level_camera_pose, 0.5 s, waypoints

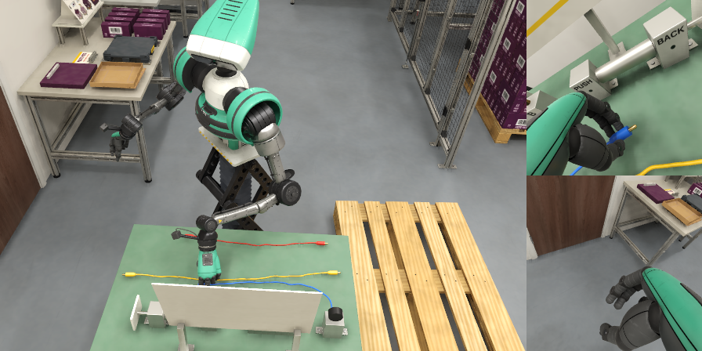R -589 1242 1521, -20 95 -25, -51 12 85, 27, tips 15 26 125, 24 68 126, 6 68 125, -10 40 66, -21 39 60. L -167 1338 951, -6 100 5, -15 -6 99, 9, tips 15 -37 123, 24 -62 125, 6 -61 124, -10 -42 57, -22 -41 51. Base. Camera 1380, 2 66 75, 100 -3 0
R353811630480595475449512585027t500500500i500500500m500500500r500500500l500500500 L458835488494600505485494599009t500500500i500500500m500500500r500500500l500500500 B500500500

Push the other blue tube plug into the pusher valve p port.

L464828488490599507472490596000t504476489i498513495m499513494r500498499l500499499
